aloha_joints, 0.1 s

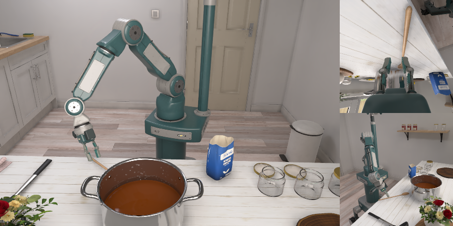R joints 29 35 105 37 48 -121, 498 -159 52, 19 41 -89, -90 43 0, 24. Base. Camera 1251 371 647, -87 -26 -42, -30 96 1
[0.501, 0.619, 1.828, 0.651, 0.835, -2.107, 0.34, 0.000, 0.000, 0.000]

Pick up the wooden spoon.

[0.471, 0.614, 1.898, 0.701, 0.771, -2.136, 0.34, 0.000, 0.000, 0.000]
